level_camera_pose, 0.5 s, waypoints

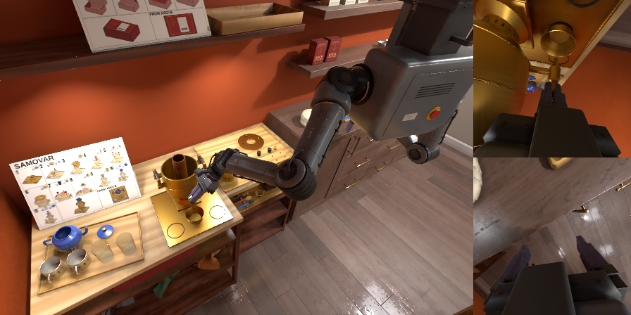R 732 825 1184, -4 99 15, 98 0 21, 94. L -159 801 629, -62 71 -34, 49 0 -87, 7. Base. Camera 1732, 2 67 74, 100 -3 0
R683706546496599515598500521094 L460700407438571466549500413007 B500500500

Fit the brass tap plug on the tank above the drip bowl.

R683706546497599515598500521094 L460700407439571466548500413028
